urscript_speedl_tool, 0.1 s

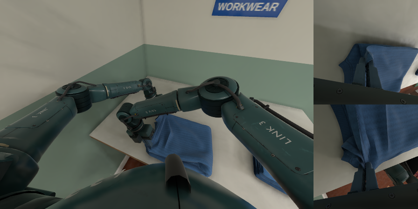R -36 488 231, 37 92 -16, 87 -40 -29, 4. L 30 487 429, 45 87 -19, 83 -48 -27, 5. Base. Head 8 44. Camera 552, 0 69 72, 100 0 0

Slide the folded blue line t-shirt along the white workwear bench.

speedl(in_tool([0.000, -0.037, 0.011, -0.06, 0.01, 0.01]), a=5) # right
rq_move(255) # right
speedl(in_tool([-0.002, -0.047, 0.009, -0.11, 0.00, 0.01]), a=5) # left
rq_move(255) # left
set_base([0.000, 0.000, 0.00])
set_head([0.00, 0.00])
